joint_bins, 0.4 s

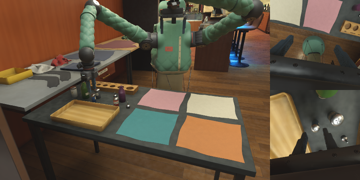R joints -36 135 10 94 -52 59 -61, 772 -563 98, -1 -1 -100, -96 29 0, 42. L joints 116 20 -84 94 115 -102 62, 678 -79 403, 0 0 -100, -29 -96 0, 110. Torso joints 454. Base. Camera 1753 -198 525, -91 -9 -41, -8 100 -5

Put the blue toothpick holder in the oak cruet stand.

117 128 128 129 125 117 130 97 128 128 128 128 128 128 128 255 128 128 128 128
